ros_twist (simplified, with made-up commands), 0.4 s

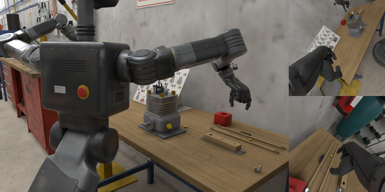R 494 -496 907, -1 -2 -100, -43 -90 2, 39, tips 15 10 125, 15 84 126, 6 43 74, -10 40 66, -21 39 59. L 412 362 1114, 0 0 -100, -50 87 1, 12, tips 17 -28 106, 17 -67 108, 6 -43 74, -10 -40 66, -21 -39 59. Base. Camera -688 -572 1233, 87 42 -24, 43 -90 -1

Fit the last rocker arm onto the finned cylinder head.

right_twist: {linear: {x: 0.023, y: -0.089, z: -0.187}, angular: {x: 0.00, y: 0.02, z: 0.02}}
right_gripper: {position: 0.039}
right_thumb: {thumb_x: 0.000, thumb_y: 0.000, thumb_z: 0.000}
right_index: {index_x: 0.000, index_y: 0.000, index_z: 0.000}
right_middle: {middle_x: 0.000, middle_y: 0.000, middle_z: 0.000}
right_ring: {ring_x: 0.000, ring_y: 0.000, ring_z: 0.000}
right_little: {little_x: 0.000, little_y: 0.000, little_z: 0.000}
left_twist: {linear: {x: 0.000, y: 0.000, z: 0.000}, angular: {x: 0.00, y: 0.00, z: 0.00}}
left_gripper: {position: 0.012}
left_thumb: {thumb_x: 0.000, thumb_y: 0.000, thumb_z: 0.000}
left_index: {index_x: 0.000, index_y: 0.000, index_z: 0.000}
left_middle: {middle_x: 0.000, middle_y: 0.000, middle_z: 0.000}
left_ring: {ring_x: 0.000, ring_y: 0.000, ring_z: 0.000}
left_little: {little_x: 0.000, little_y: 0.000, little_z: 0.000}
cmd_vel: {linear: {x: 0.000, y: 0.000}, angular: {z: 0.000}}
